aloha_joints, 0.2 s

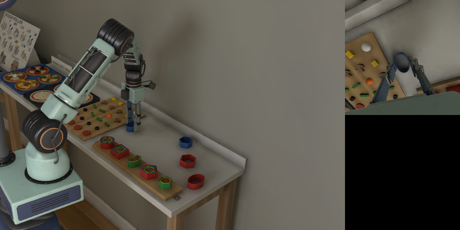R joints -2 43 37 97 -31 51 49, 487 252 29, 0 1 -100, 5 -100 -1, 41. Torso joints 366. Base. Camera -331 -1152 968, 52 71 -48, 82 -57 5
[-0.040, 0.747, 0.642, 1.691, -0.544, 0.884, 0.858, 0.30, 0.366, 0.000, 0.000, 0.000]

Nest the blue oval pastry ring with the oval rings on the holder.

[-0.040, 0.747, 0.642, 1.690, -0.544, 0.884, 0.858, 0.26, 0.366, 0.000, 0.000, 0.000]
